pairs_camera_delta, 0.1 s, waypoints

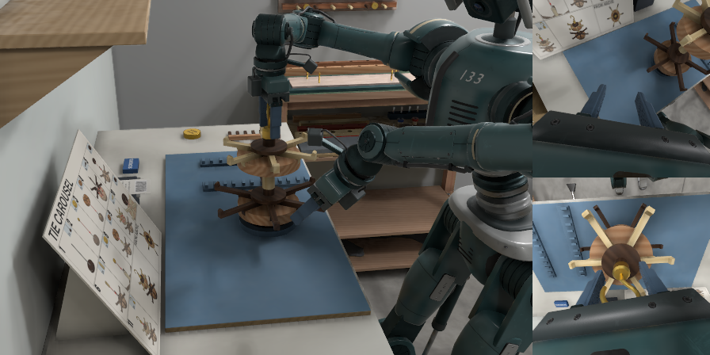R 7 -109 1366, -1 90 44, 32 42 -85, 61. L 74 59 1147, -53 54 66, 56 -36 75, 52. Base. Camera 756, 1 -90 -44

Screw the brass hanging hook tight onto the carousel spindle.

R: position x=+0 y=+1 z=+1 rotation rx=+0.2 ry=-38.9 rz=-19.3 | L: position x=+0 y=+0 z=+0 rotation rx=-0.1 ry=+0.2 rz=+0.1 | base forward=+0 left=+0 turn_left=+0.0
